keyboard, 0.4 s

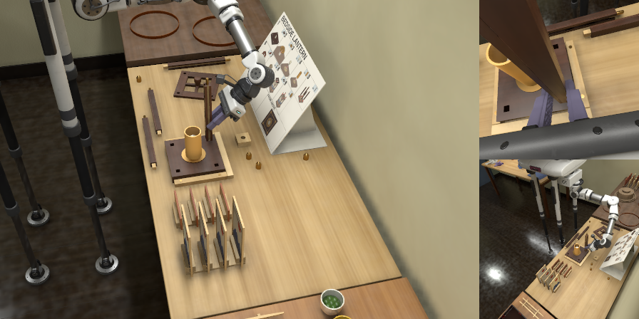R -66 1178 1365, -69 70 -17, -24 1 97, 19. Base. Camera 1275, 2 70 71, 100 -2 0

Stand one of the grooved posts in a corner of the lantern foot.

> d1 w1 z22
